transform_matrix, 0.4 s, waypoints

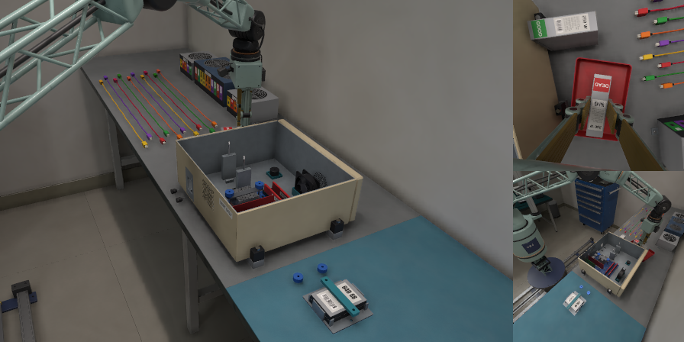R 908 586 878, 0 0 -100, 30 95 0, 38. Base. Camera 282 -554 1512, 44 73 -52, 87 -49 5
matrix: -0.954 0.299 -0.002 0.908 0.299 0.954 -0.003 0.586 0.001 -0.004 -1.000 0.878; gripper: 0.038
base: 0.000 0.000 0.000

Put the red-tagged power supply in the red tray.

matrix: -0.954 0.300 -0.002 0.908 0.300 0.954 -0.004 0.586 0.000 -0.004 -1.000 0.878; gripper: 0.058
